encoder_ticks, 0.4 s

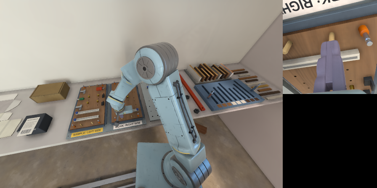R joints -34 33 20 121 -31 35 50, 334 328 49, 0 0 -100, -21 98 0, 0. Torso joints 487. Base. Head 2 49. Camera 16 185 656, 65 2 -76, 3 -100 0
1656,2423,2277,3423,1697,2443,2617,0,487,0,0,2048,2065,2610

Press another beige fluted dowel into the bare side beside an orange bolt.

1689,2393,2290,3441,1708,2453,2584,21,486,0,0,2048,2064,2610
